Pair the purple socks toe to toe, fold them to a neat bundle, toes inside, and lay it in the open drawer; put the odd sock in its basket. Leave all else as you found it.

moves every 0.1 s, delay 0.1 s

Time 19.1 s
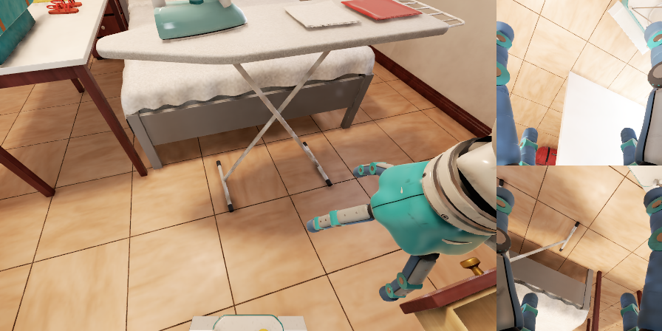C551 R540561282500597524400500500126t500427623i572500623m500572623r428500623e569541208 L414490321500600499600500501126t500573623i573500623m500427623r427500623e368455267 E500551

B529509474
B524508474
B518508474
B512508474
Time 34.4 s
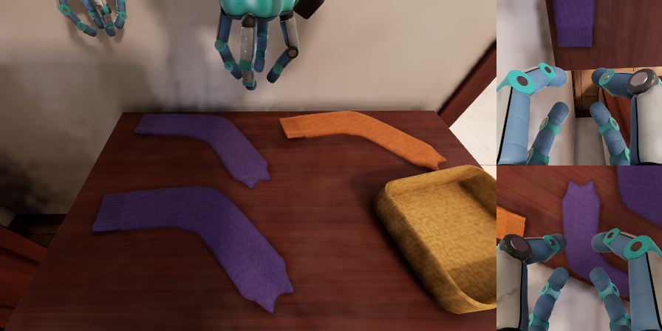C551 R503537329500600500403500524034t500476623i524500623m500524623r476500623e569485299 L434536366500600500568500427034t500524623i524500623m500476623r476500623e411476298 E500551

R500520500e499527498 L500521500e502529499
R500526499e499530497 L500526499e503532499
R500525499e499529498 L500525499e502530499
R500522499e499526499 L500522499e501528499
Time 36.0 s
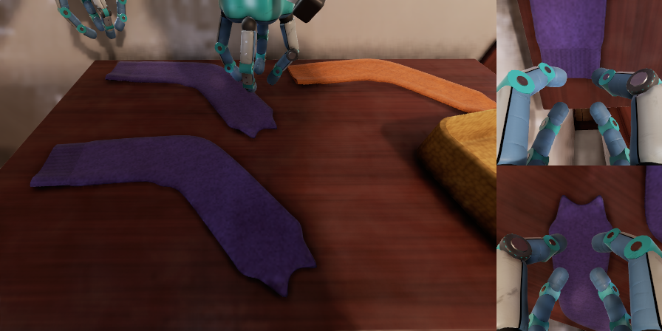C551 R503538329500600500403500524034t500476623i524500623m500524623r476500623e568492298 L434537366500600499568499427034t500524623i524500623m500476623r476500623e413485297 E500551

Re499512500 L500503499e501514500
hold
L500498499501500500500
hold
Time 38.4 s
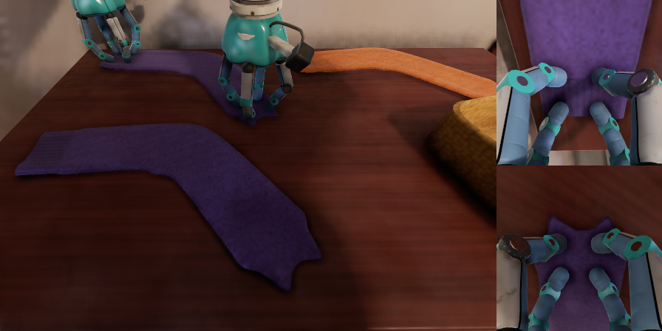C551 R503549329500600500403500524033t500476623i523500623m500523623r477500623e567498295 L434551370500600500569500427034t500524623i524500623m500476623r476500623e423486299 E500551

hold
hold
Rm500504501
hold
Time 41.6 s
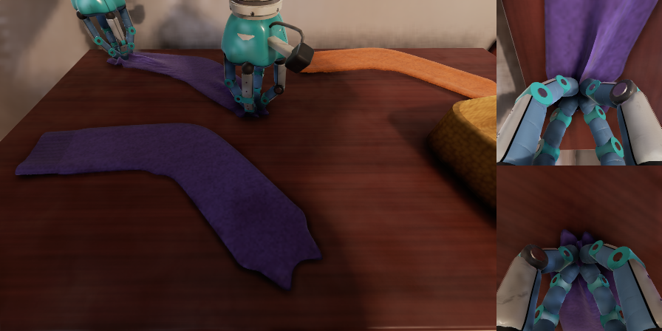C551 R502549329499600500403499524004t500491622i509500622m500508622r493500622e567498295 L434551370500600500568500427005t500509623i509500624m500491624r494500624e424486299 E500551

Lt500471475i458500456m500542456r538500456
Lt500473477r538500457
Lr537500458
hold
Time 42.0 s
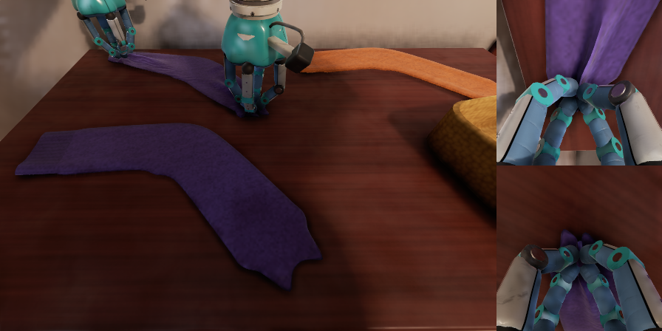C551 R502549329499600500403499524004t500491622i508500622m500508622r493500622e567498295 L434551370500600500568500427001t500506621i509500624m500492624r496500623e424486299 E500551

Lt500474478
R502502499 L500502498
R500495498 L500494496
R497485497 L499483494
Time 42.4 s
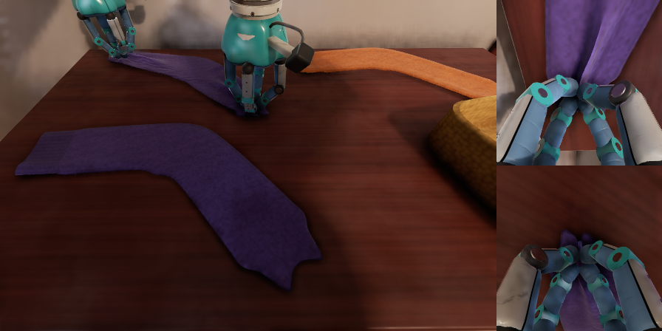C551 R503549328499600500403499524003t500491622i508500622m500508622r493500622e567498295 L434551370500600500568500427001t500506621i509500624m500492624r496500623e423486299 E500551

R494473495 L497472491r537500459
R492467491 L497464487
R489464486 L494462482
R486462481e495477510 L490461477
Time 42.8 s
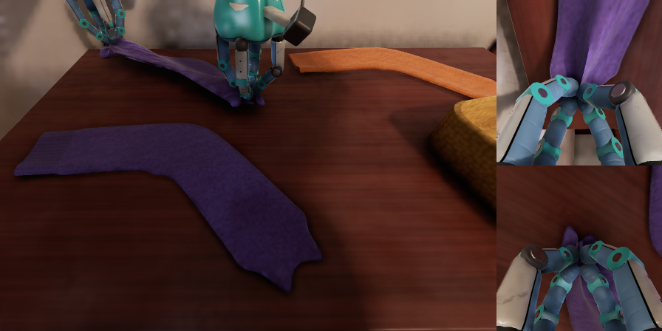C551 R500540326500600500403500524003t500491622i508500622m500508622r493500622e566495296 L433540366500600500569500427000t500506621i509500624m500492624r496500623e414488296 E500551

R484463476e496465514 L486463473e467500488
R484466473e495462513 L485465471e465493488
R487473477e494469509 L488472476e470488491
R491481484e495477506 L492481483e478488494
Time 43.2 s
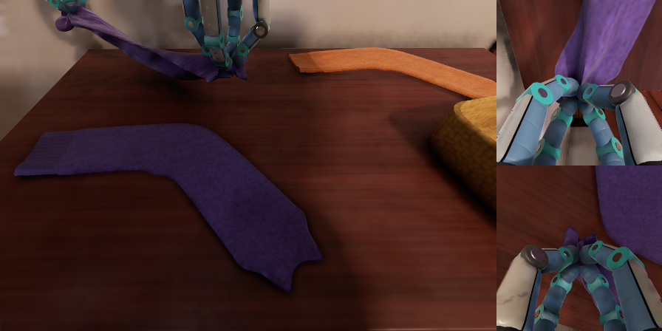C551 R494525316500600500403500524003t500491622i508500622m500508622r493500622e564482301 L428525356500600500569500427000t500506621i509500624m500492624r496500623e400488291 E500551

R496490492e497488503 L497490491e489493497
hold
hold
Lm500541457
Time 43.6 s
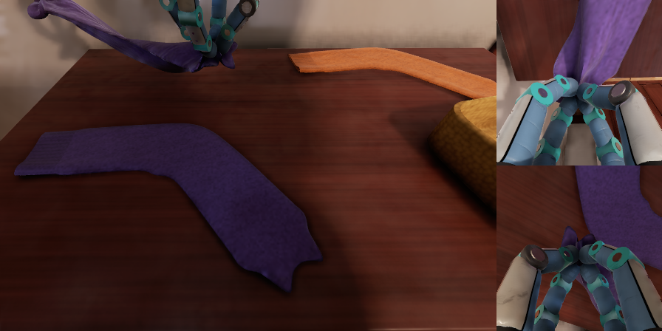C551 R491520312500600500403500524003t500491622i508500622m500508622r493500622e562475303 L426520351500600500569500427000t500506621i509500624m500492624r496500623e393485289 E500551

L500499499500501501500
hold
L500498499500500500500
hold
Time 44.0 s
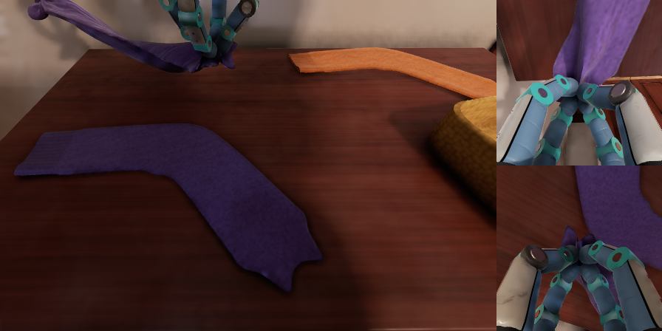C551 R491520312500600500403500524003t500491622i508500622m500508622r493500622e562476303 L426520351499600500568500427000t500506621i509500624m500492624r496500623e394485289 E500551

hold
L500499500
hold
L501499499
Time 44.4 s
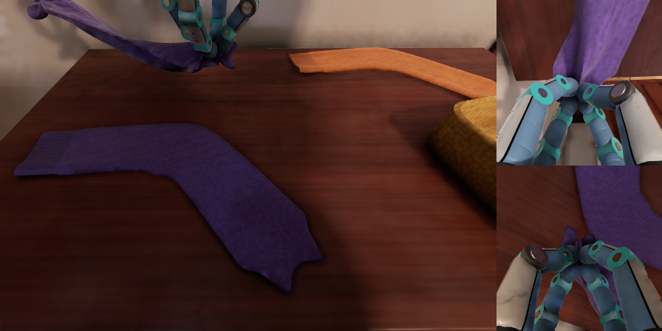C551 R491520312500600500403500524003t500491622i508500622m500508622r493500622e562476303 L426520351500600500568500427000t500506621i509500624m500492624r496500623e394485289 E500551

R505499495500499500500 L504499493500499500500e496500498
R513500489500498500500 L509500485500498500500e491499495
R523502482500496500500 L516502475500496500500e486497492
R531503477500495500500e533497501 L522503466500495500500e483493491
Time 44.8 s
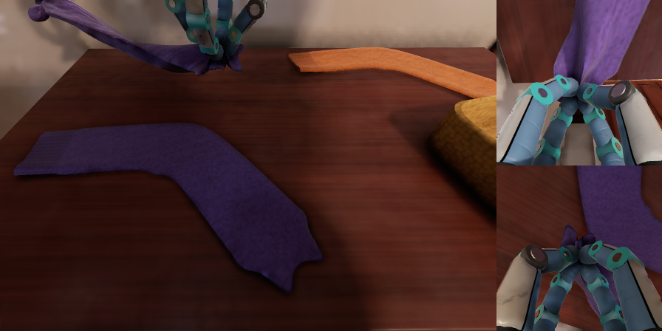C551 R494520310500600500403500522003t500491622i508500622m500508622r493500622e565476303 L428520348500600500569500428000t500506621i509500624m500492624r496500623e392484288 E500551

R535505473500495500500e537494500 L525504461500495500500i457500456e483489492
R537505471500494499500 L525505460500494500500e486487494
R531510471499495499500 L521510461499495500500e490495494
R521514474499496500500 L514515465499496499500e492506492
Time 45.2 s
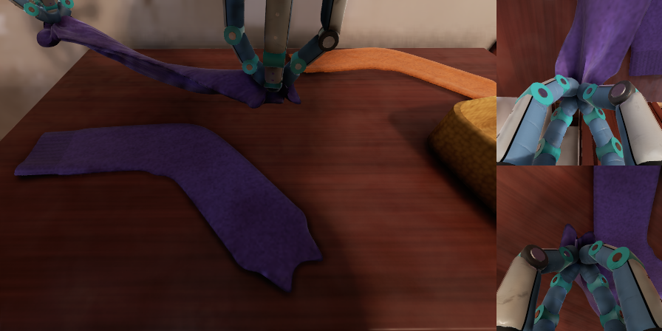C551 R509523299500600500401500514003t500491622i508500622m500508622r493500622e581476303 L438523333499600500575501434000t500506621i509500624m500492624r496500623e385480285 E500551

R510518477500497500500 L505519471
R501521479 L498521478500498500500
R495521481 L495522481500499500500
R493519483 L493520483
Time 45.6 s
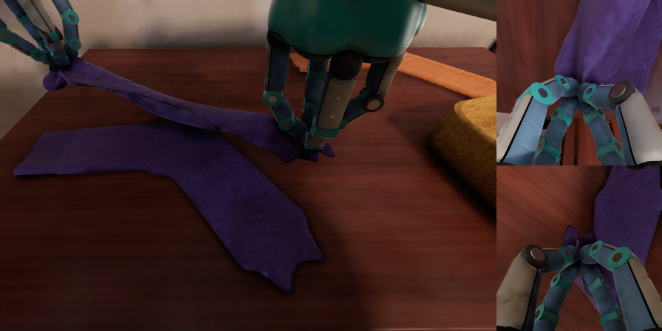C551 R514530289500600500401500510003t500491622i508500622m500508622r493500622e585482300 L442531320500600500578500437000t500506621i509500624m500492624r496500623e381484281 E500551

R493517483 L492518483
R493515483 L493516483
R493513483 L493515483
R493511483 L493513484
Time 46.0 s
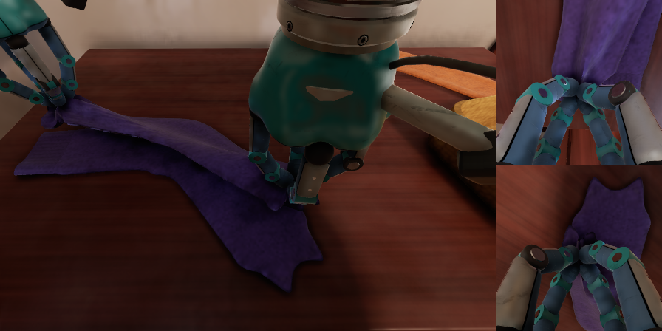C551 R511539282500600500401500510003t500491622i508500622m500508622r493500622e581488299 L439539313500600500578500437000t500506621i509500624m500492624r496500623e377488275 E500551

R494509484 L494511485
R495508486 L494510486
R496504491 L496506491
hold
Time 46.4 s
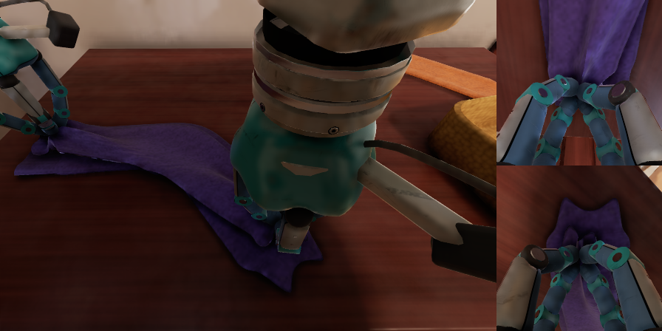C551 R509544275500600500401500510003t500491622i508500622m500508622r493500622e577493297 L436545306500600500578500437000t500506621i509500624m500493624r496500623e373490269 E500551

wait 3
R500499499
L500498499
hold
hold
Rt500522484i467500472m500469473r531500472 L500499499
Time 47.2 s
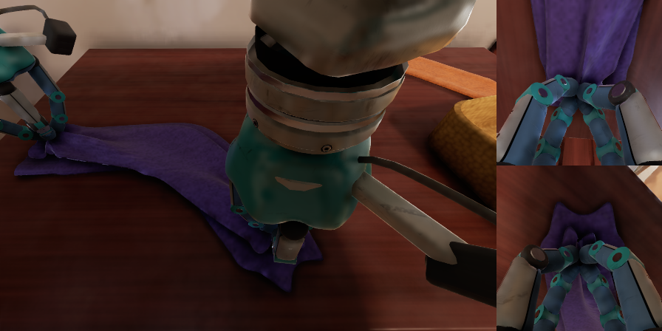C551 R508544274500600500401500510003t500491622i508500622m500508622r493500622e577493297 L435545305500600500578500437000t500506621i509500624m500493624r496500623e373490269 E500551

Rt500495499i496500496m500499497r503500496
Rt500486501i509500501m500508500r491500501
Ri519500506m500508500r481500506
Ri519500506m500510501r481500506
Ri519500505m500510502r481500505
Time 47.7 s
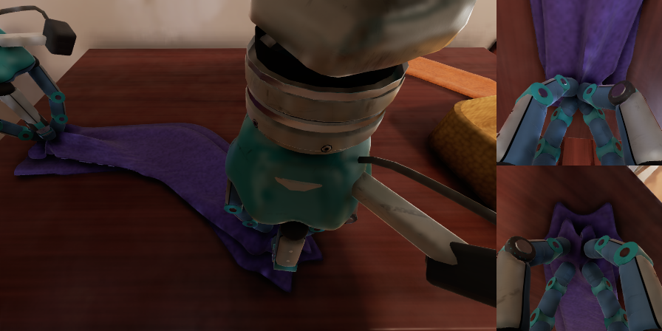C551 R508544274500600500401500510022t500479623i520500626m500514622r482500625e576493297 L435546305500600500578500437000t500506621i509500624m500493624r496500623e373490269 E500551

Ri520500503r480500503
Ri520500501r480500501
Ri520500500m500502500r480500500
Ri520500498r480500498
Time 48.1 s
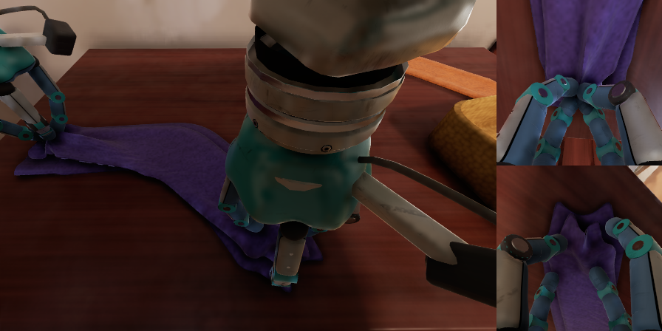C551 R508544274500600500401500510032t500477623i542500629m500522623r459500629e576493297 L435546305500600500578500437000t500506621i509500624m500493624r496500623e373490269 E500551

Ri520500497r480500497
Ri520500495r480500496
Ri519500494r480500494 Lt500486490i467500472m500531473r526500476
Ri517500493r481500493 Lt500514502i498500496m500500497r494500500
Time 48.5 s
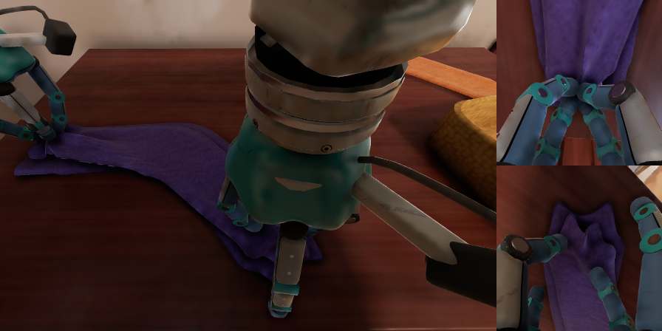C551 R508544274500600500401500510032t500477623i565500626m500523623r435500626e576493297 L435546305500600500578500437000t500506621i509500624m500492624r496500623e373490269 E500551

Ri513500494r487500494 Lt500517502i511500502m500492500r492500501
Li519500506m500492500r481500507
Li519500506m500492500r481500507
Li520500504m500491500r481500505
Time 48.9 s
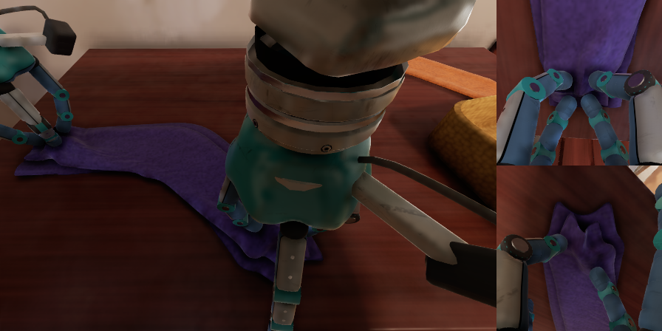C551 R508544274500600500401500510032t500477623i580500620m500523623r420500620e576493297 L435546305500600500578500437022t500522623i522500627m500486623r485500626e373490269 E500551

Li520500501m500491500r480500503
Li520500501r480500502
Li520500499r480500500
Li520500497r479500498
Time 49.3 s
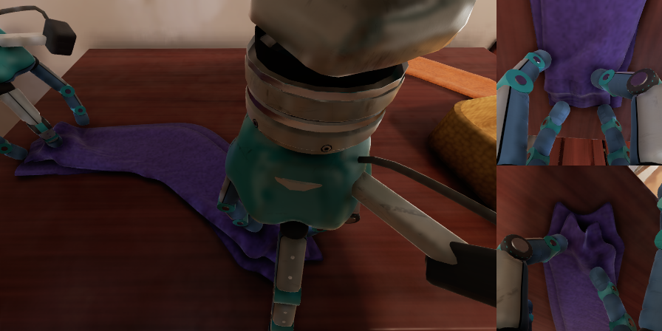C551 R508544274500600500401500510032t500477623i581500619m500523623r420500619e576493297 L435546305500600500578500437032t500523623i544500630m500478623r462500631e373490269 E500551

Li520500496r479500497
Li519500495r480500496
Li517500494r482500495
R500498500 L500497499i514500494r484500494
